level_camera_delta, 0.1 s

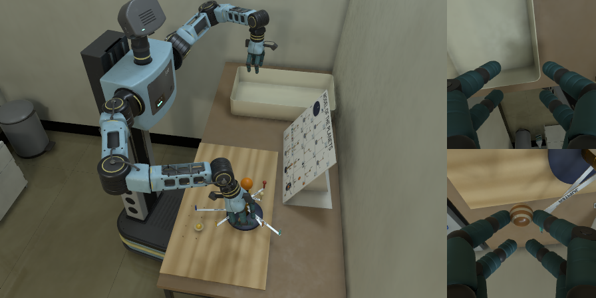R 73 1009 674, 37 92 -11, 32 -1 95, 21, tips 19 -18 131, 19 19 131, -19 12 130, -19 -13 130. L 140 903 1415, 0 100 0, -34 0 -94, 43, tips 19 30 131, 19 -29 131, -19 -29 131, -19 29 131. Base. Camera 1175, 0 71 70, 100 0 0

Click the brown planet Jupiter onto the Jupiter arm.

R562504513499502500485t500504499i500494498m500500500r500501500 L500500501500500500501t500500500i500500501m500500501r500500501 B500500500
